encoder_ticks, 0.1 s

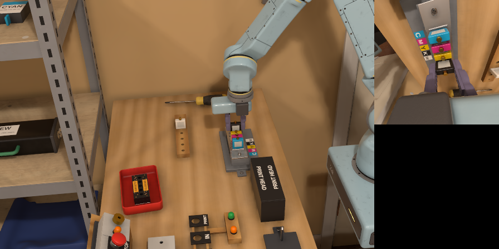R joints 34 21 23 126 -25 41 -101, 436 -103 938, 0 0 -100, 100 0 0, 28. Torso joints 496. Base. Camera 592 1047 1755, -1 -82 -57, -100 5 -7
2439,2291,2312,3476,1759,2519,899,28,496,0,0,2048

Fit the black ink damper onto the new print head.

2422,2295,2300,3477,1743,2513,919,0,496,0,0,2048
